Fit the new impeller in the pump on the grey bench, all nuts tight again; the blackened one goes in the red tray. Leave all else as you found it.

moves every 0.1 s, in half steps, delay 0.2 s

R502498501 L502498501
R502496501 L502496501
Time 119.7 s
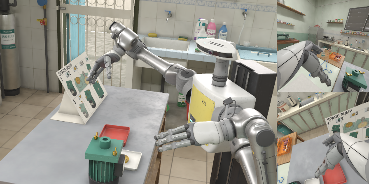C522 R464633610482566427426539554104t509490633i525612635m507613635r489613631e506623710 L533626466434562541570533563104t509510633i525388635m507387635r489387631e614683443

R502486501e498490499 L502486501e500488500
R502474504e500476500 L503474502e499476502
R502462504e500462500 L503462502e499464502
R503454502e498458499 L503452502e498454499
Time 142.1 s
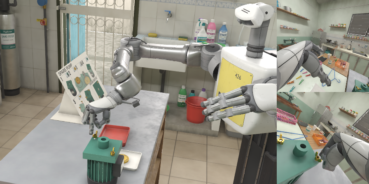C522 R466657531472594481418466453000t522548587i519552635m507547580r489544571e500603640 L555583432433562541569532564104t509510633i525388635m507387635r489387631e636640409

R560474444i500499500
R574492434496498496500
R576496432496498496500
R576498434496498496500
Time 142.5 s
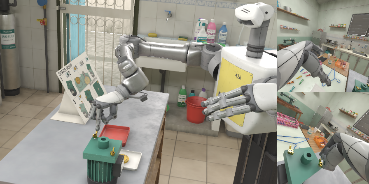C522 R476651521474594479418466453000t522548587i519552634m507547580r489544571e498601630 L555583431433562540569532564104t509510633i525388635m507387635r489387631e636640409

R570498440496500496500
R544498464496500498500
R518498488
hold
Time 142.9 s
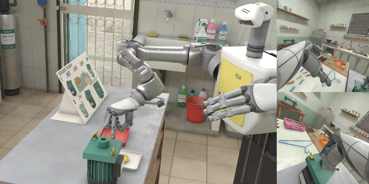C522 R490651509476594476417467454000t522548587i519552635m507547580r489544571e496603616 L555583431433562541569532564104t509510633i525388635m507387635r489387631e636639409

hold
R500498504
hold
R510498492
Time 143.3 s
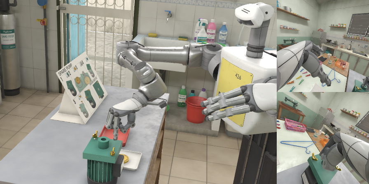C522 R490651509476594476418467454000t522548587i519552635m507547580r489544571e496603616 L555583432433562540569533564104t509510633i525388635m507387635r489387631e636639409

R528498478
R532498476
R520498486
hold
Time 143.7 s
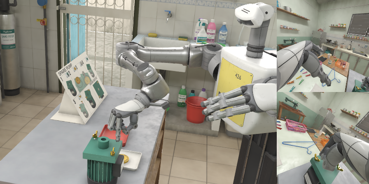C522 R493651505476594476418467454000t522548587i519552635m507547580r489544571e496603613 L555583431433562540569532564104t509510633i525388635m507387635r489387631e636639409

hold
hold
hold
hold
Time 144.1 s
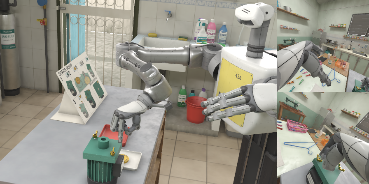C522 R494651505476594476418467454000t522548587i519552635m507547580r489544571e496603610 L555583432433562540569533564104t509510633i525388635m507387635r489387631e636639409

hold
R502498502
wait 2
R496512500
R492528500
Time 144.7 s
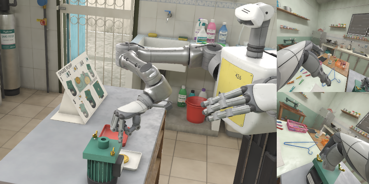C522 R494651504476594476418467454000t522548587i519552635m507547580r489544571e496604610 L555583431433562541569532564104t509510633i525388635m507387635r489387631e636639409

R494538500
R498538502498500500500
R502532502
R502526506
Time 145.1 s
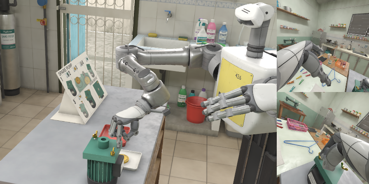C522 R493657504476594476418467454000t522548587i519552635m507547580r489544571e496607610 L555583431433562541569532564104t509510633i525388635m507387635r489387631e636639409

R500514512500500500500
R498504520
R494498526
R488498526
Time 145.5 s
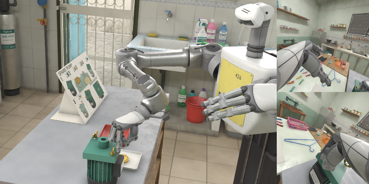C522 R493662505476594475417467454000t522548587i519552635m507547580r489544571e496610612 L555583431433562541569532564104t509510633i525388635m507387635r489387631e636639409

R474498520
R462498512
R460498492i499501500
R468496470
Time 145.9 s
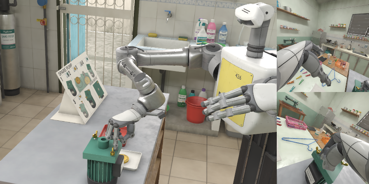C522 R488662509477594475418467454000t522548587i519549634m507547580r489544571e496609617 L555583431433562541569533564104t509510633i525388635m507387635r489387631e636639409

R492496456i499503501
R516498454
R538498470i499504502
R550496492
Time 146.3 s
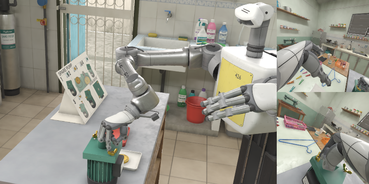C522 R485662502477594476417468454000t522548587i519551634m507547580r489544571e496609610 L554583432433562540569532564104t509510633i525388635m507387635r489387631e636640409

R548496518i500501500
R534496538
R508498550i500499500
R486498548i500497499
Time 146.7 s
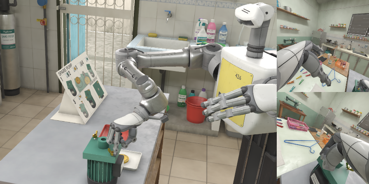C522 R493661503476594475418467454000t522548587i518557636m507547580r489544571e496610610 L555583431433562541569532564104t509510633i525388635m507387635r489387631e636639409

R464498532
R452498512i500498499
R456498484i500498500
R472498464
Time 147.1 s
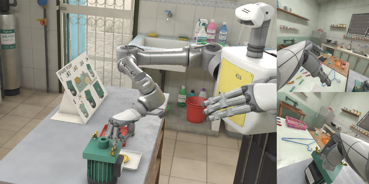C522 R487661509476594475418467454000t522548587i519550633m507547580r489544571e496608617 L555583432433562540569533564104t509510633i525388635m507387635r489387631e636639409

R498498454i500501500
R522498458
R542496474
R552496496i499500500
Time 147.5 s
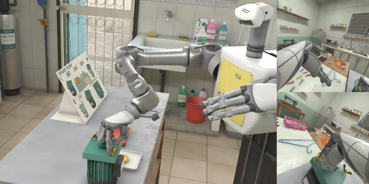C522 R485661501477594476417468454000t523548587i519551634m507547580r489544571e496608610 L554583431433562541569532564104t509510633i525388635m507387635r489387631e636640409

R546496522i500497499
R530498542
R502500552
R478500548i501495499
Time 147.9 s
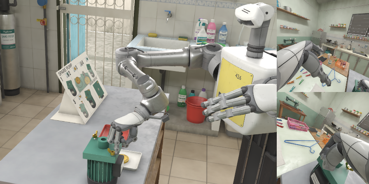C522 R493661503476594475418467454000t522548587i518553634m507547580r489544571e496608610 L555583431433562541569532564104t509510633i525388635m507387635r489387631e636639409

R460498528i500497499e502498534
R452498504i501496498e500500516
R460498478e500506486
R478498460e498504466
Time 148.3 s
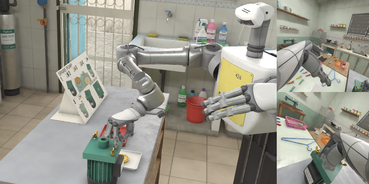C522 R487661509476594475418467454000t522548587i520542630m507547580r489544571e496608617 L555583432433562540569533564104t509510633i525388635m507387635r489387631e636639409

R504498454i499504502
R528496458
R546498474
R554500492i499502501
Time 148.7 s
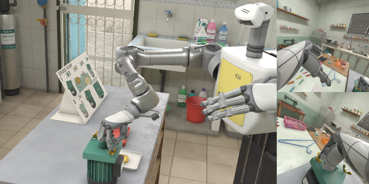C522 R485661502476594476417468454000t522548587i520543631m507547580r489544571e496608610 L554583432433562541569533564104t509510633i525388635m507387635r489387631e636640409

R548498516
R534498534i501495498
R506498542i502490496
R486500540
